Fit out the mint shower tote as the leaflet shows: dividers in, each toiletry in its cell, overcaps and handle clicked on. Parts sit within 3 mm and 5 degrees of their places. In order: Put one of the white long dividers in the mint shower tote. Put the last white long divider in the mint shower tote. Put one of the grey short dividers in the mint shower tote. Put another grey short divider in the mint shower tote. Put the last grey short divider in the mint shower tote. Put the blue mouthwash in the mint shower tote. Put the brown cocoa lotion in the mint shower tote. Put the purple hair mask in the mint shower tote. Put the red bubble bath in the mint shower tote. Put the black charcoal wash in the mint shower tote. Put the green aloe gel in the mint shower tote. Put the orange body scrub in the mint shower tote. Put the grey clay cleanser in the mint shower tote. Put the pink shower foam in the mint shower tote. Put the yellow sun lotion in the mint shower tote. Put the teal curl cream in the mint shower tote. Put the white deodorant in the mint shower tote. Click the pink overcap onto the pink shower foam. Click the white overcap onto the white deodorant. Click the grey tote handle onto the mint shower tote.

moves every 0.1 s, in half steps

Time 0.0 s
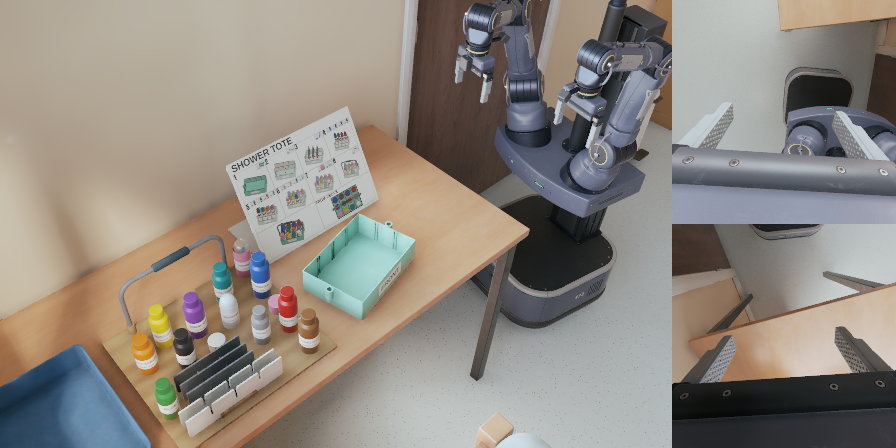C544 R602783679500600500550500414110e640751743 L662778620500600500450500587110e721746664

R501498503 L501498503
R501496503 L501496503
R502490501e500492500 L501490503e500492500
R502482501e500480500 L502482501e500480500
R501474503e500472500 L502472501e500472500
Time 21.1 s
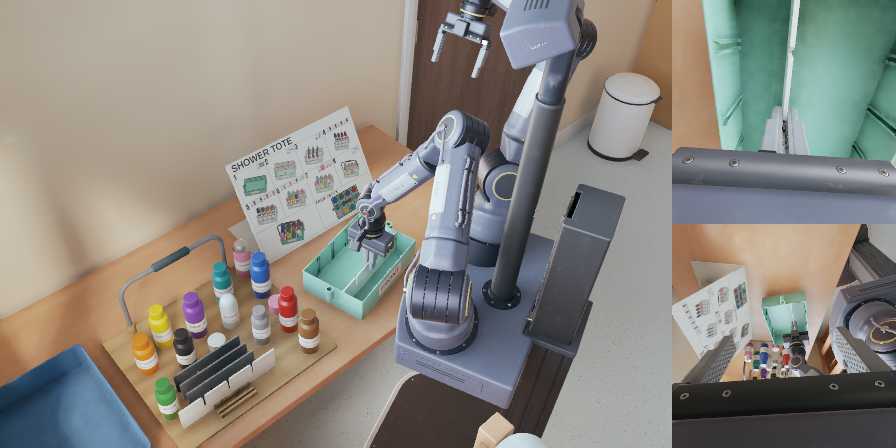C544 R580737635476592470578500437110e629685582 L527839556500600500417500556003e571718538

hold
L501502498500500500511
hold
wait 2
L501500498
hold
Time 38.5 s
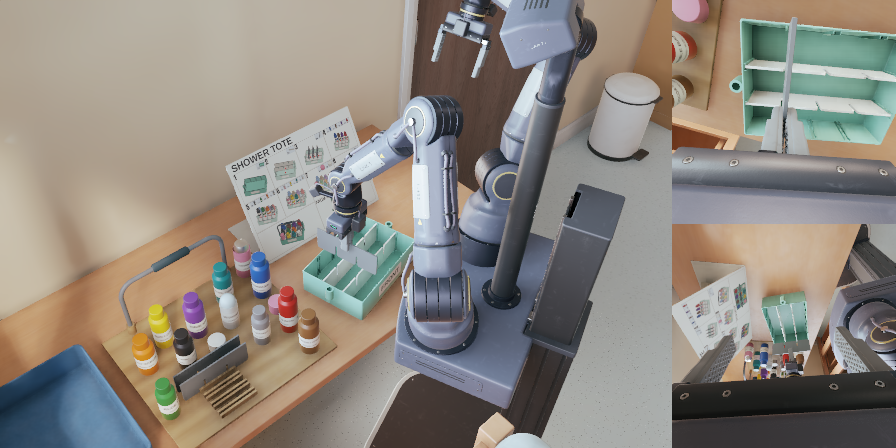C544 R580737635476592470578500437110e629685582 L511813548500600500556500583003e552693517

hold
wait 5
L499498497
hold
hold
hold
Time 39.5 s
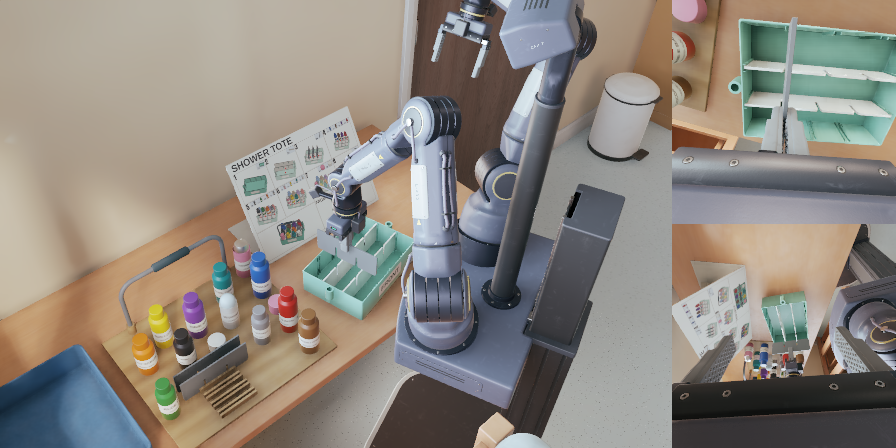C544 R580737635476592470578500437110e629685582 L511813548500600500556500583003e551694518

L501522496
L501544496
L501546496
L499534497
L501526496
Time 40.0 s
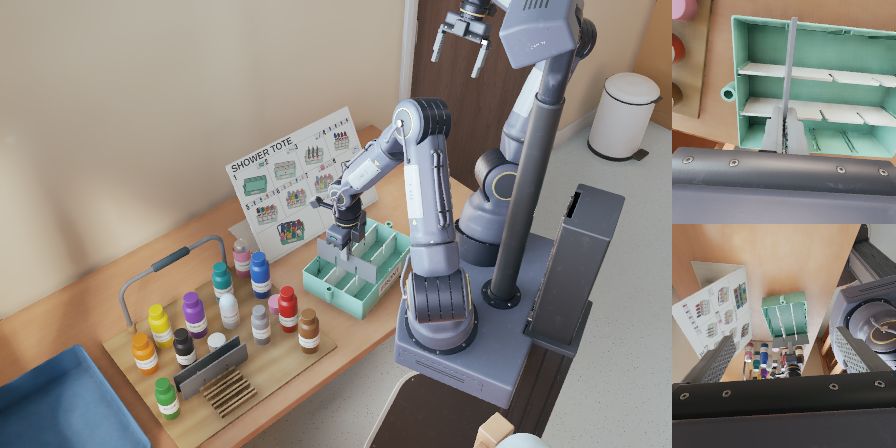C544 R580737635476592470578500437110e629685582 L511822547500600500556500583003e547698522

L501526498
L501532498
L501540498
L501550496
L501552498
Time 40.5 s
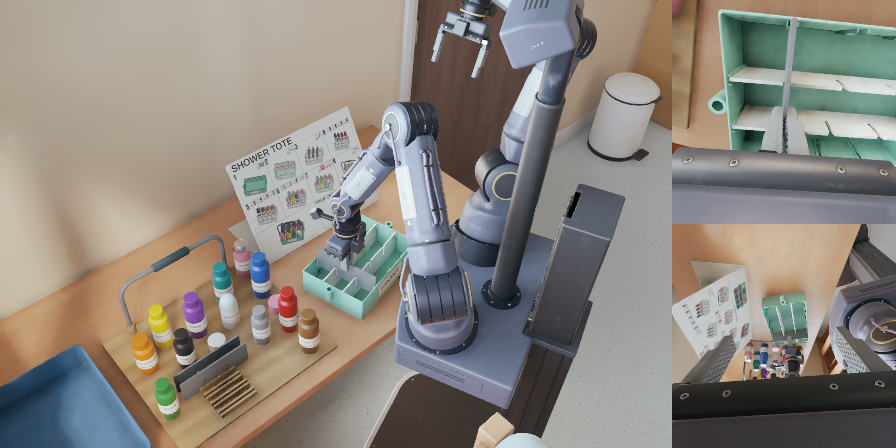C544 R580737635476592470578500437110e629685582 L511832547500600500556500583003e541704527

L501544498
L501530498
L501516496
hold
hold
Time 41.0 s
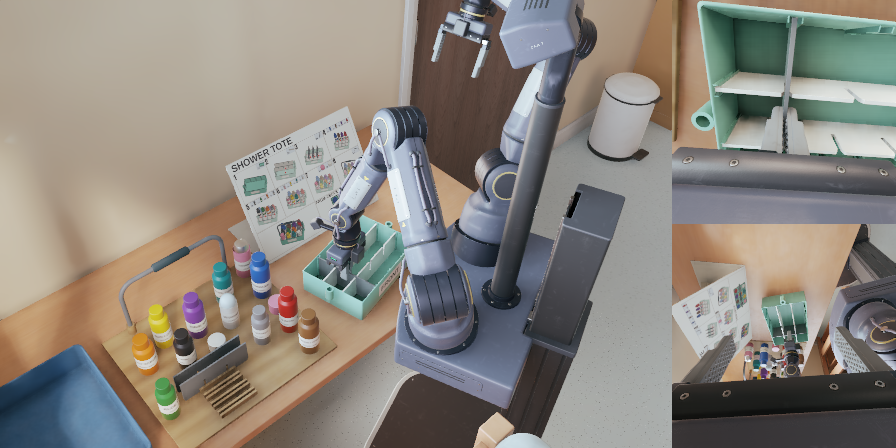C544 R580737635476592470578500437110e629685582 L511839547500600500556500583003e537709531

L501498498
hold
hold
hold
L501498498500500500511
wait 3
L501490496
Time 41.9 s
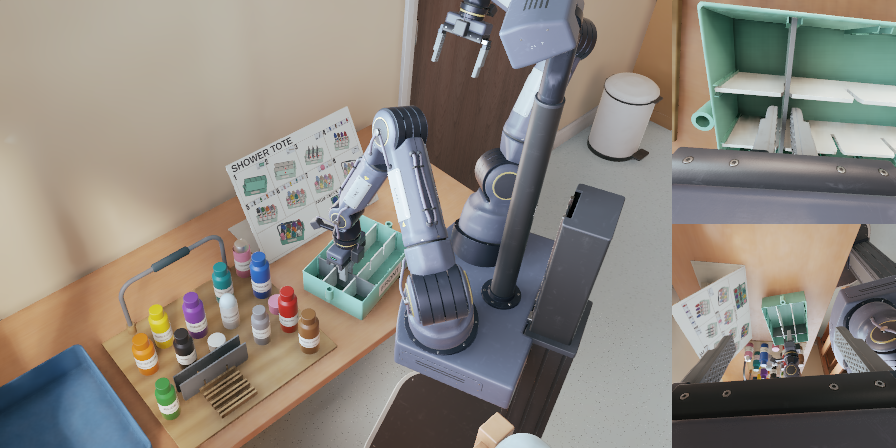C544 R580737635476592470578500437110e629685582 L511839547500600500556500583014e538709531

L501464496
L496432492499498502500
L483406482501492503500
L465400467501482503503
L441416444501470503500
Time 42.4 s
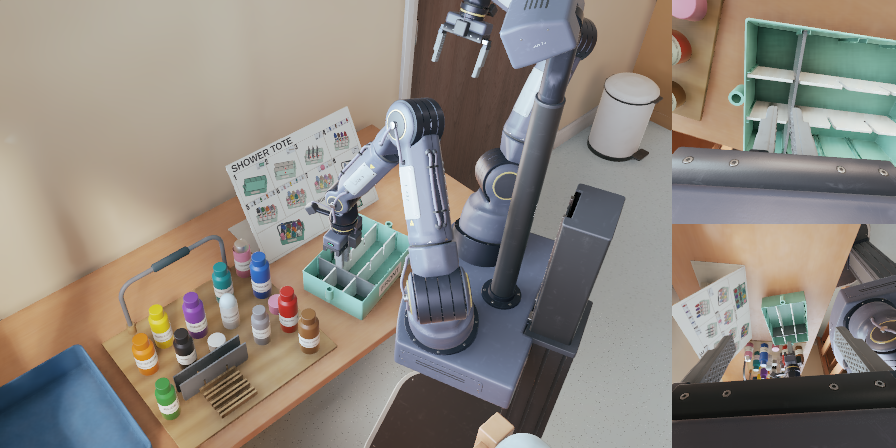C544 R580737635476592470578500437110e629685582 L507821544499600501551500586014e544697520

L421438427503462505500
L410464415502456507500e473482468
L405480412502454507500e465494480
L402486408502454507500
R501498496 L405488412500454506500
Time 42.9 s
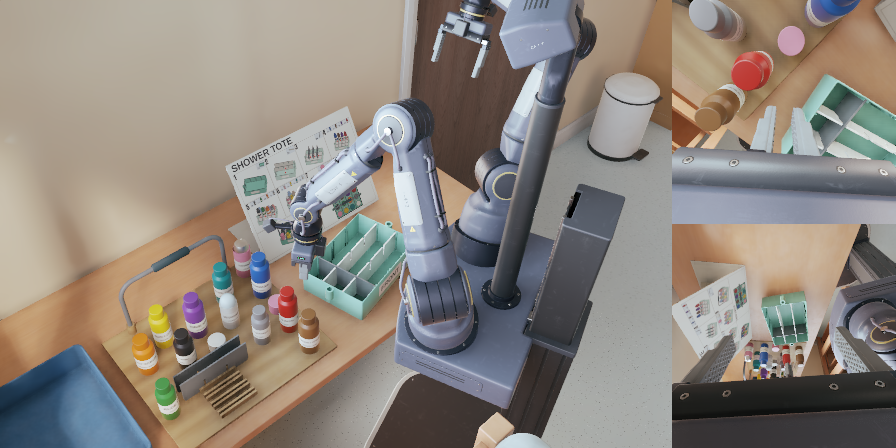C544 R580737635476592470578500437110e629685582 L483811522493600502513499599017e536691510

L407488412499454508500
L406490410499454508500
L404492407497454508500
L406492408497454508500e444528503
L406492410497454508500
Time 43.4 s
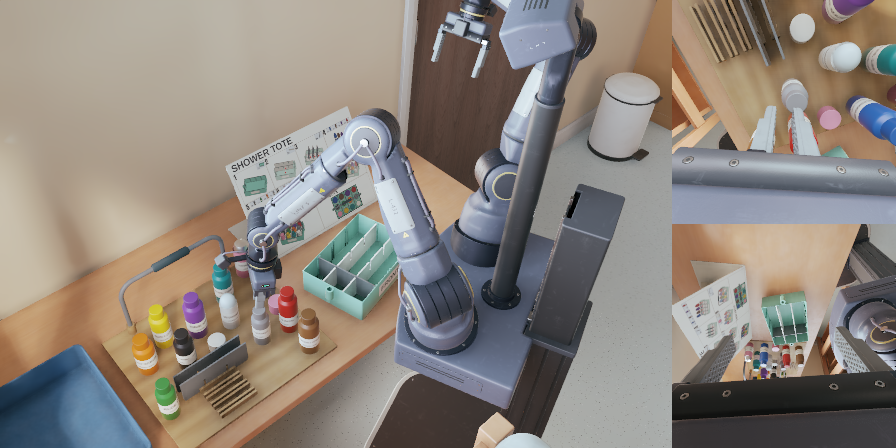C544 R580737635476592470578500437110e629685582 L458808498487599496470500595017e521696508

L408494410497454508500
L413496414497456508500
L424496424496462505500
L443496443496472505500
L464498463499482504500
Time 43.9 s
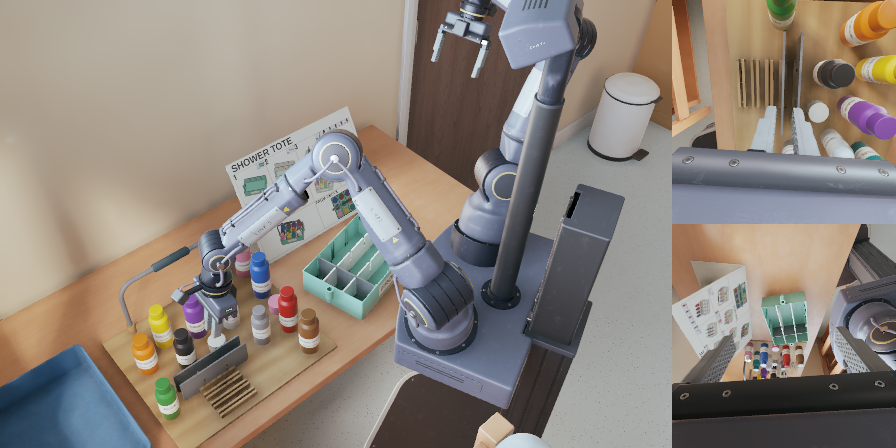C544 R580737635476592470578500437110e629685582 L436807477485598488437500578017e506706506

L485498482
L497498495499498502500
hold
hold
hold
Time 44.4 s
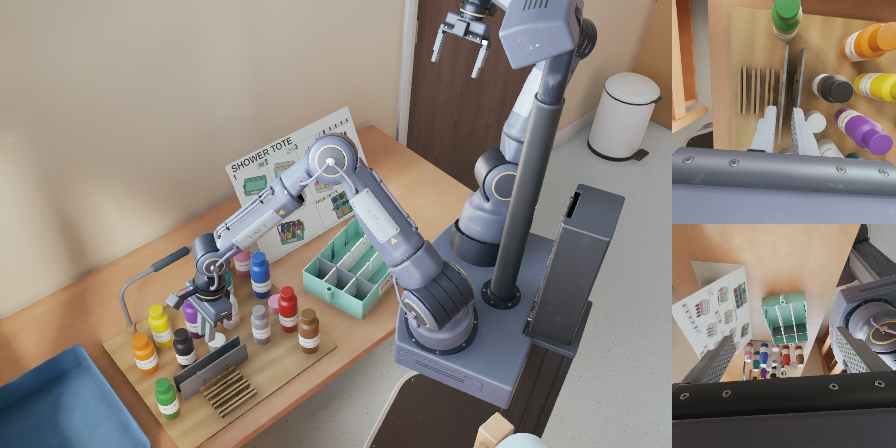C544 R580737635476592470578500437110e629685582 L434807475485598487434500575017e504707506

L501524498
L501552498e477530507
L501576498e468542508
L500588500e463548504
L501590498e461550502
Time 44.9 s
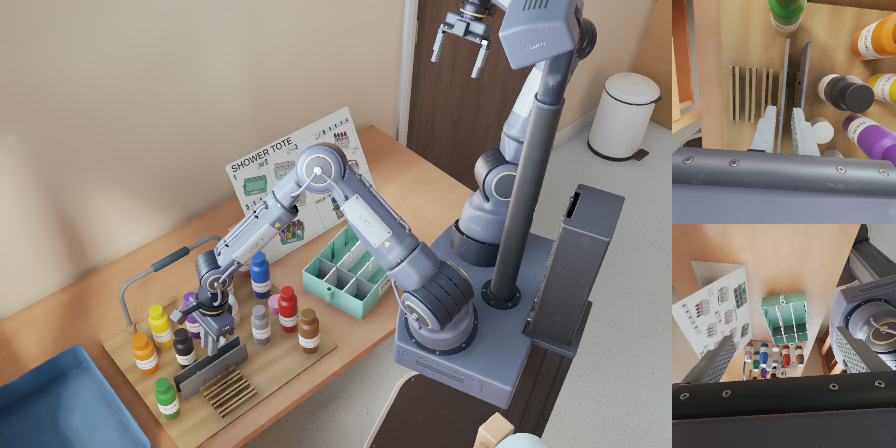C544 R580737635476592470578500437110e629685582 L434822475485598487434500575017e498715507

L503582499
L503568499
L503550499502500501483
L501526498
hold
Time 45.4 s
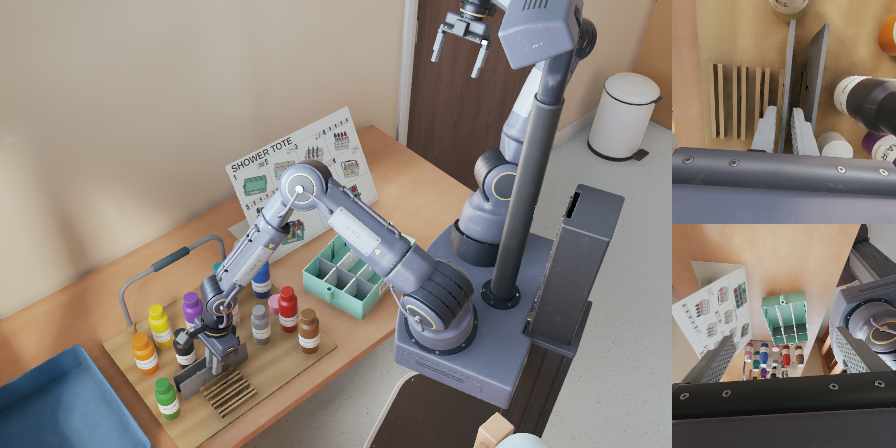C544 R580737635476592470578500437110e629685582 L434838475485598487434500575010e491724506

L503498499500500500500
hold
L501498498
hold
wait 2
L503468499
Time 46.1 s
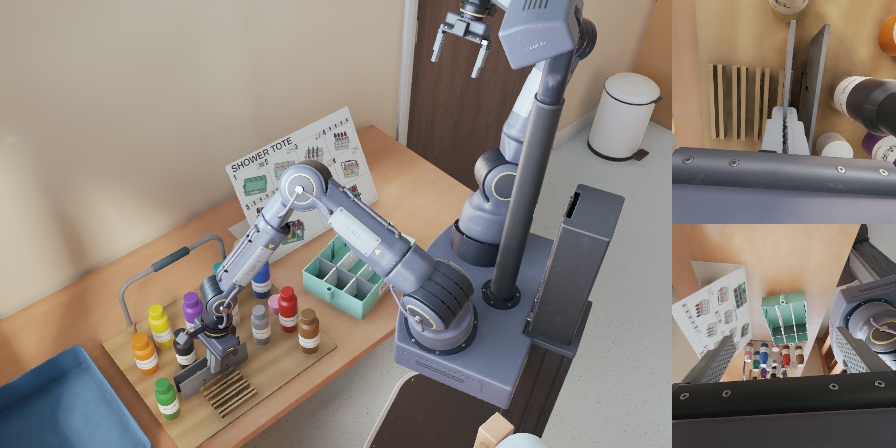C544 R580737635476592470578500437110e629685582 L434838475485598487434500575003e491724506

L503434499
L503400503
L510384508500504500500
L521372520500510500500e572428511
L536378531498516499500
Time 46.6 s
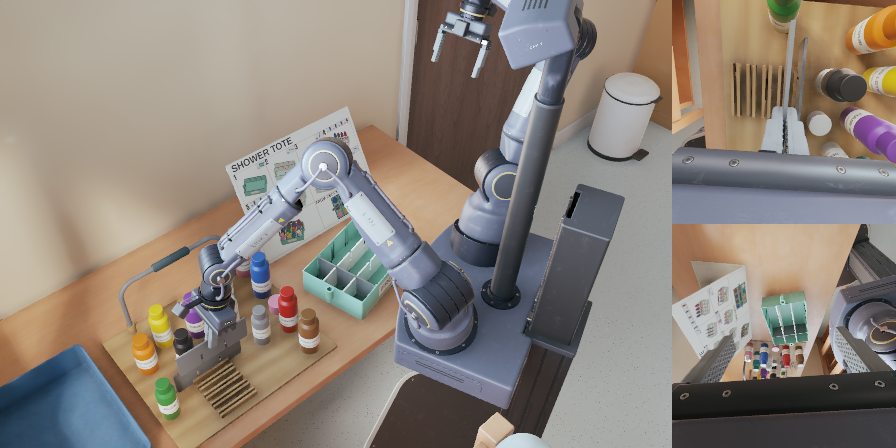C544 R580737635476592470578500437110e629685582 L436813477484598488437499578003e504708507

L556396552498524499500
L572422568500530500500
L586454583501536498500
L591484587499540497500
L597500594498544499500e587474510
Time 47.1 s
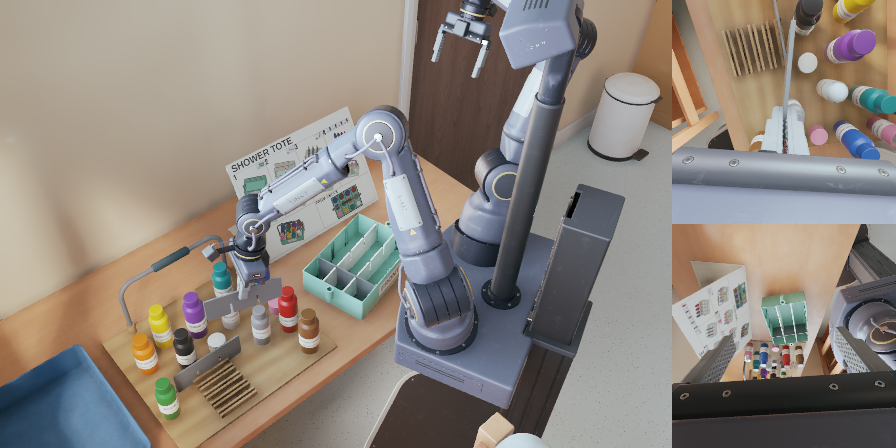C544 R580737635476592470578500437110e629685582 L455795497481598493462500593003e530692508

L594508590500542500500e579482509
L596512593500542500500
L597514594501542498500
L594514590501540498500
L595514588501540498500
